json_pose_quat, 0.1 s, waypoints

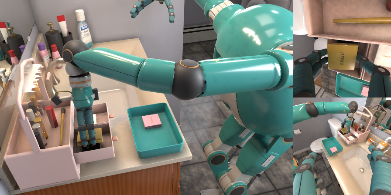R 372 -160 313, 49 73 -49, 85 -51 9, 126, tips 0 -75 146, 12 74 147, -12 74 147. L 648 197 112, 3 32 -95, 1 -95 -32, 65, tips 0 41 146, 12 -41 147, -12 -41 147. Camera 573 783 642, -14 -80 -59, -98 20 -5
{"right": {"position": [0.372, -0.160, 0.313], "rotation": [0.216, -0.739, -0.444, -0.459], "gripper": 0.126, "thumb": [0.000, -0.075, 0.146], "index": [0.012, 0.074, 0.147], "middle": [-0.012, 0.074, 0.147]}, "left": {"position": [0.648, 0.197, 0.112], "rotation": [0.161, -0.987, -0.005, -0.016], "gripper": 0.065, "thumb": [0.000, 0.041, 0.146], "index": [0.012, -0.041, 0.147], "middle": [-0.012, -0.041, 0.147]}}

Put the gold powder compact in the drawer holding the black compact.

{"right": {"position": [0.371, -0.160, 0.313]}, "left": {"position": [0.650, 0.198, 0.101], "rotation": [0.162, -0.987, -0.003, -0.005], "gripper": 0.051, "thumb": [0.000, 0.039, 0.145], "index": [0.012, -0.039, 0.147], "middle": [-0.012, -0.039, 0.147]}}
